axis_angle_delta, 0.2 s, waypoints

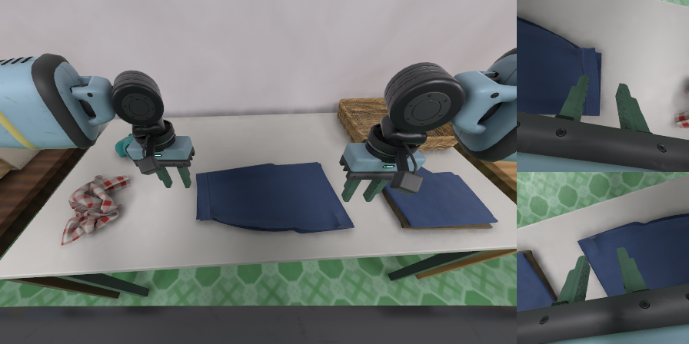R 403 -212 216, -8 -1 -100, 0 100 -1, 36. L 461 197 185, -8 1 -100, 0 100 1, 36. Base. Head 0 50. Camera 192 -1 543, 64 0 -77, 0 -100 0

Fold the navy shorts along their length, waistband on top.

right position: 0.0 0.0 0.0
left position: 0.0 0.0 0.0
base: -0.5 2.9 -2.6
